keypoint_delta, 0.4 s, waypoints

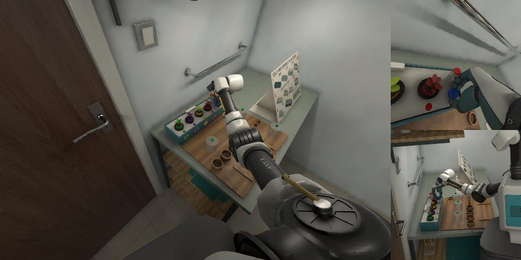R 141 543 707, -2 100 3, -18 -3 98, 23, tips 15 27 124, 24 64 125, 6 65 126, -10 43 56, -22 42 51. Base. Head -28 45. Camera 623, 2 74 67, 100 -2 0

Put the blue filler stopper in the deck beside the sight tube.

R499494500504500487499500513t500493500i500510500m500508500r500499502l500500500 B499499500
